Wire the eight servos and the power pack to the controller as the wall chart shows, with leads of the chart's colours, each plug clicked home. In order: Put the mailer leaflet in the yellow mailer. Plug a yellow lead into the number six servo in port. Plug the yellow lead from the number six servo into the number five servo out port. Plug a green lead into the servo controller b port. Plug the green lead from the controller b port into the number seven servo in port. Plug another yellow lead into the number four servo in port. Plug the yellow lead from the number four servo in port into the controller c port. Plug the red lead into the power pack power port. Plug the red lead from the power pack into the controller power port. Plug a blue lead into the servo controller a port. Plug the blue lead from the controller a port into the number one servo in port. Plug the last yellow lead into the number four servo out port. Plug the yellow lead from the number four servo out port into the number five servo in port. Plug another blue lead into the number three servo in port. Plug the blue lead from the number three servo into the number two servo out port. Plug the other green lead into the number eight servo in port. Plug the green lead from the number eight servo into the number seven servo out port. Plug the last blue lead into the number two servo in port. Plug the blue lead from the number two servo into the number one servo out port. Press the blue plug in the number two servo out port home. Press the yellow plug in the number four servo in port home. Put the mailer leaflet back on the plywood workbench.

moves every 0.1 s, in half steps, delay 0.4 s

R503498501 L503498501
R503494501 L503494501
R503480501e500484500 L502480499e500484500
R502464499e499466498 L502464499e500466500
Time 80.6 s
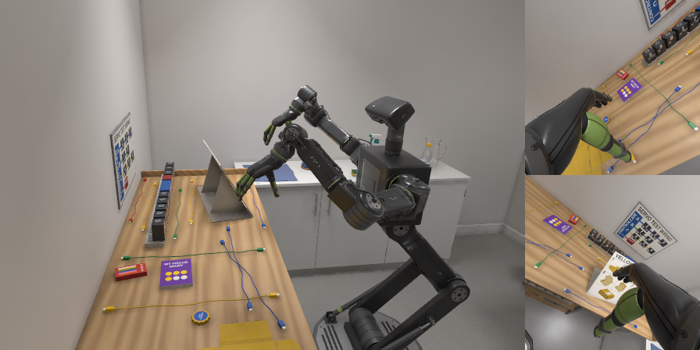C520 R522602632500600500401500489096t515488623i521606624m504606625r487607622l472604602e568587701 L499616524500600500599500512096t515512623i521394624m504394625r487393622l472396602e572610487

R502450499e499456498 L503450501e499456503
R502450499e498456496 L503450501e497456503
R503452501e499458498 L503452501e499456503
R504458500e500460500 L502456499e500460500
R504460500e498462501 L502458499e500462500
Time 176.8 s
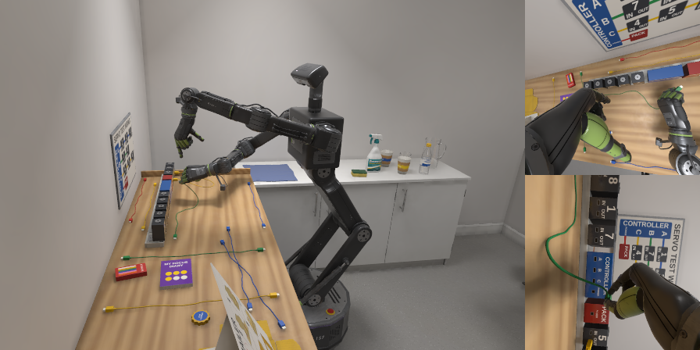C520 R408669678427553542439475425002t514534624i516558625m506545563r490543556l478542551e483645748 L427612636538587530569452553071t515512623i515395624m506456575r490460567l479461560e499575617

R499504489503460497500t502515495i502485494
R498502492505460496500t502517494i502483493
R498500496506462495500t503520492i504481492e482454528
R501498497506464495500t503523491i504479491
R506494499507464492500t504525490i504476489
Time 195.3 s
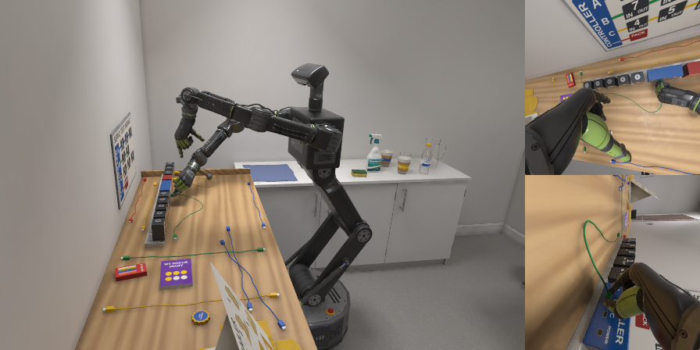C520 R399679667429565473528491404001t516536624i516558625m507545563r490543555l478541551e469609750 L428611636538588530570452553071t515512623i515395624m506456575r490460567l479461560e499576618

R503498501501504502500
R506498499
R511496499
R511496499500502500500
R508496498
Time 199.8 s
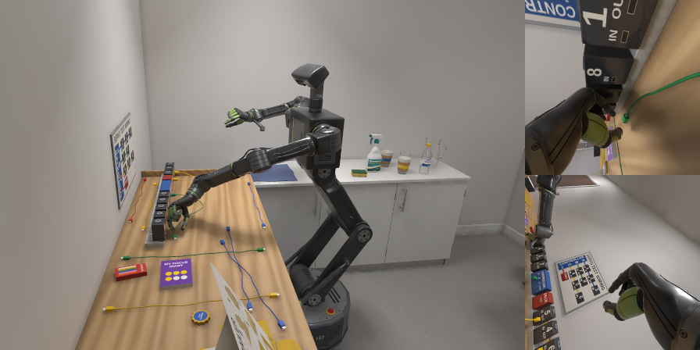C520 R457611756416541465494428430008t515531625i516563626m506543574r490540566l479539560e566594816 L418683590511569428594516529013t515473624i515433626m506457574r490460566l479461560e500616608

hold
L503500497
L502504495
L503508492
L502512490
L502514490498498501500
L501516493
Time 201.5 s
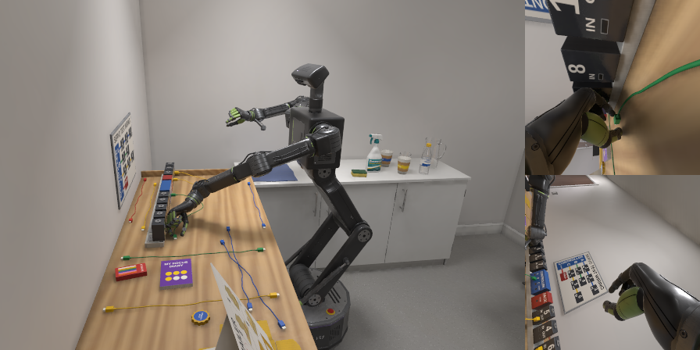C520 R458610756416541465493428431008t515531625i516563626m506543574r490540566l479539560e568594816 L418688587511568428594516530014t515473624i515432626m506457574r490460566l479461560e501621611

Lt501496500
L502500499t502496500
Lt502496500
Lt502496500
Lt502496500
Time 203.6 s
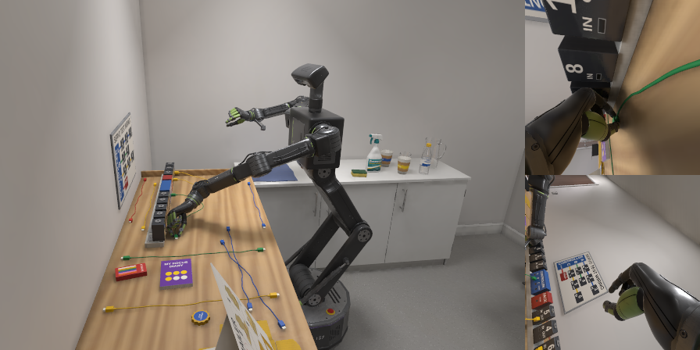C520 R458610756416541465493428431008t515531625i516563626m506543574r490540566l479539560e568594816 L418689587511569428594516530000t514460624i516436625m507456568r490460561l479460555e501622611

L502496499t500500499i500500499
Lt502497499i501506499m500500505r500500504l500501504
Lt502492498i501510498m500500503r500499502l500500502
Lt502488497i501513497m500500498r500499499l500499499
Lm500500497r500500497l501499497
Lm500500497r500500497
Lm500500497r500500497l501499498
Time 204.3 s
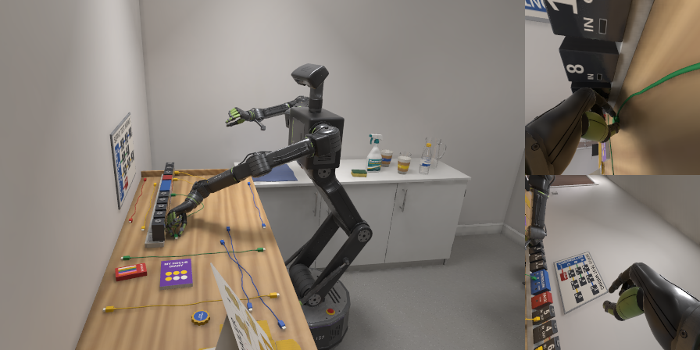C520 R458610756416541465493428431008t515531625i516563626m506543574r490540566l479539560e568594816 L418689588511569428594516530000t514462624i516436625m507457572r490460564l478461558e501621611

Lt501489496l500500498
Lm500500497r499500497l500500498
hold
L504492498m500500497r500499498l500499498
L506482499
L510460502501502502500
L514438507m500499499r499499499e502446462
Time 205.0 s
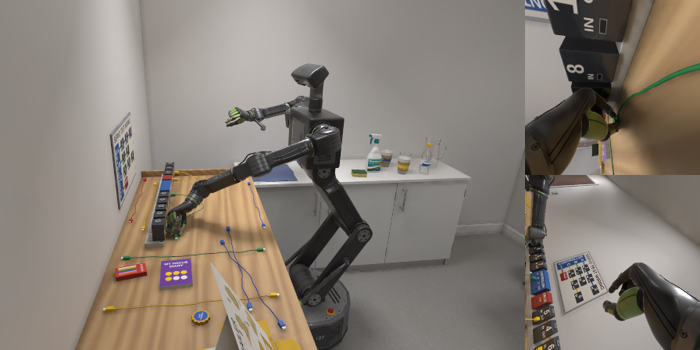C520 R458610756416541465493428431008t515531625i516563626m506543574r490540566l479539560e568594816 L418689588511569428594516530000t514461624i515437625m507456566r490460558l479460553e501621611

L513416509501502502500t501488495i502513496e500434462
L508404512500504500500t501485494i503515495r499499499e501432469
L501408517500508500500t501483493i503518494r500499499
L492422521500514500500t502480492i504520492
L490448527500520500500t503478491i504522491
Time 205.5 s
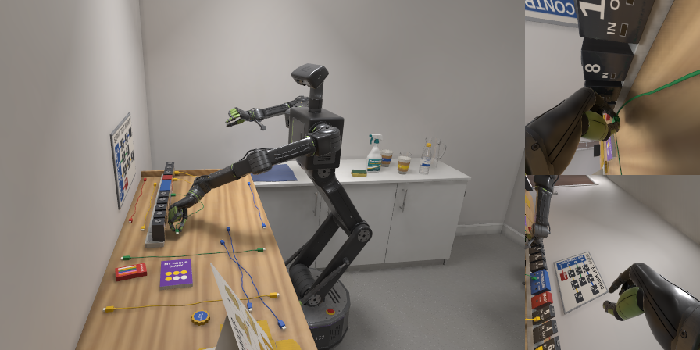C520 R458610756416541465493428431008t515531625i516563626m506543574r490540566l479539560e568593816 L420679589510569428594517529000t514461624i515437625m507456563r490458557l478459551e501611603

L488474532500528500500t502485495i502515495
L487492533498534501500t502489497i499510497
L487500535499536503500t503489497
L490504535501538502500t504488496e508490485
L492504535500538500500
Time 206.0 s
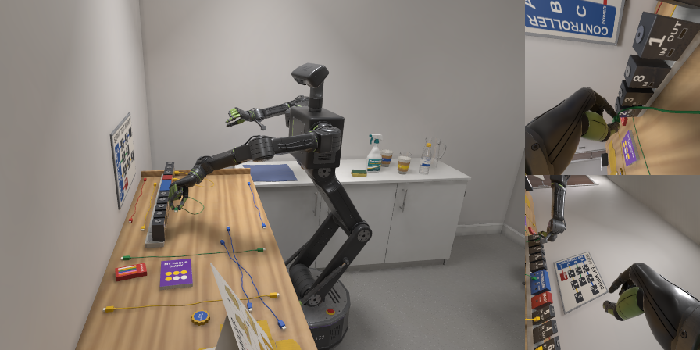C520 R458611756416541465493428431008t515531625i516563626m506543574r490540566l479539560e568593816 L418660595500569427597517516000t513460624i519438625m507455563r490457556l478458551e503599597

L493502536498538501500
L497502537499538503500
L499502536501538502500
L500502538501538502500t502487495i502512496
L502500537499538503500e510496484
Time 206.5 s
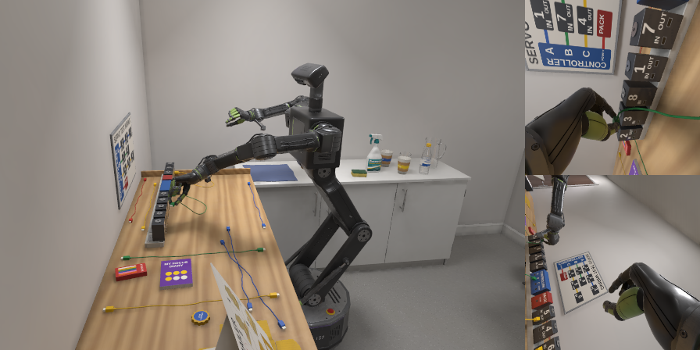C520 R458610756416541465493428431008t515531625i516563626m506543574r490540566l479539560e568593816 L413661604477568430597518485000t514461624i515437625m507455563r490457556l478458551e505598594

L503502536499536503500t502489496i502511497e509494487
L503502534499536503500
L503502534500538500500
L504502533499538498500
L506504532497538499500t501488495i501513496
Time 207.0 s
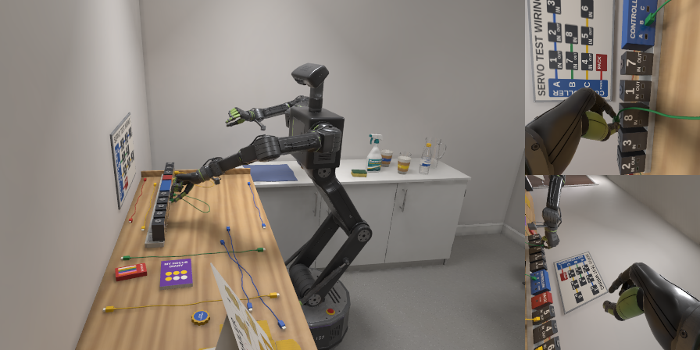C520 R458610756416541465493428431008t515531625i516563626m506543574r490540566l479539560e568593816 L411662615453566442586519452000t514461624i515437625m507455563r490457556l478458551e508597589

L508506532497538499500t501489496i501511497
L508506532499538498500t502488495i502513496
L509504529499538498500t502489496i502511497
L509506529497538499500t502488496i502513496
L511506528497536497500t502485495i502515495
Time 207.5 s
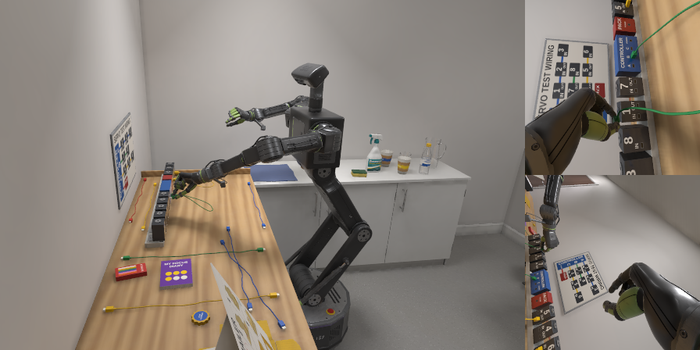C520 R458610756416541465493428431008t515531625i516563626m506543574r490540566l479539560e568593816 L411663626435565462562517423000t514461624i515437625m507455563r490457556l478458551e510598585

L513506527497536495500t502488496i502513496
L510508526497536495500t501489496i501511497
L509514524497536497500
L505522520497530497500
L497528512498522496500t502488496i502513496
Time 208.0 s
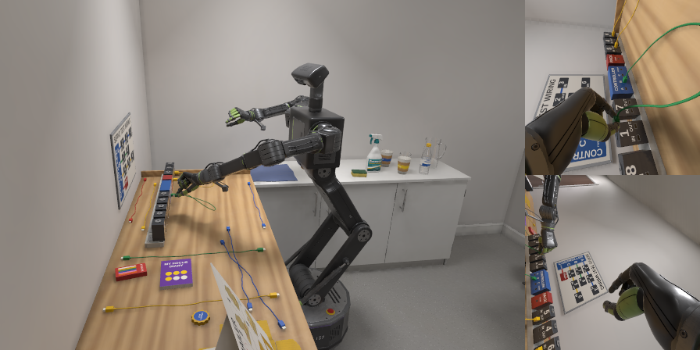C520 R458610756416541465493428431008t515531625i516563626m506543574r490540566l479539560e568593816 L413665635427567484533513407000t514461624i515437625m507455563r490457556l478458551e511600584

L494532507499516498500t502489496i502512496
L494528501
L495516498500502500500i502511497
R504498498
L502498499
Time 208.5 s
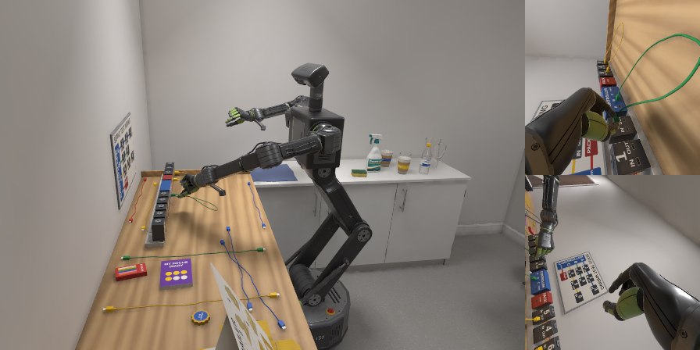C520 R458610756416541465493428431008t515531625i516563626m506543574r490540566l479539560e568593816 L413671641428569502507510401000t514461624i515437625m507455563r490457556l478458551e508607588

hold
hold
hold
hold
hold
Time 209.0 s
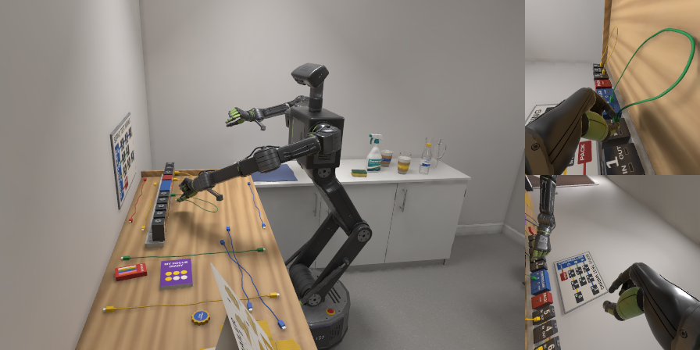C520 R458611756416541465493428431008t515531625i516563626m506543574r490540566l479539560e568593816 L412675642428569503505510401000t514461624i516437625m507455563r490457556l478458551e508609590

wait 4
L500496500
hold
hold
hold
L501500497
L498504496
L496510495498500501500
L493514494497500499500
L490512493497500499500
L488510492
